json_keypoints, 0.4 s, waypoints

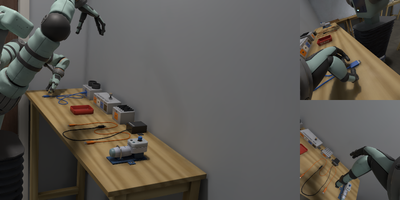R 457 -99 428, 0 0 -100, 100 0 0, 81, tips 13 -10 103, 18 89 104, 3 90 105. L 446 460 22, -50 1 -86, 2 100 0, 17, tips 14 -19 90, 14 -60 92, 5 -37 62. Base. Camera -113 -1581 614, 49 83 -27, 87 -49 9
{"right": {"points": [456.9, -99.0, 547.8, 406.4, -99.3, 427.9, 507.0, -99.5, 427.7], "thumb": [12.6, -10.3, 103.3], "index": [17.8, 89.0, 104.3], "middle": [3.4, 89.6, 105.3]}, "left": {"points": [506.9, 458.6, 125.4, 446.9, 478.5, 21.7, 446.0, 441.4, 21.7], "thumb": [14.1, -18.6, 90.3], "index": [14.0, -59.8, 91.6], "middle": [5.3, -36.7, 62.4]}, "base": [0.0, 0.0, 0.000]}

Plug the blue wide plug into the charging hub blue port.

{"right": {"points": [456.6, -99.2, 547.9, 406.1, -99.5, 427.9, 506.7, -99.6, 427.8]}, "left": {"points": [496.8, 449.4, 100.1, 436.6, 467.4, -3.8, 437.1, 429.8, -3.8], "thumb": [14.2, -18.4, 90.3], "index": [14.5, -59.9, 91.9], "middle": [5.3, -36.7, 62.0]}, "base": [0.2, -0.1, 0.000]}
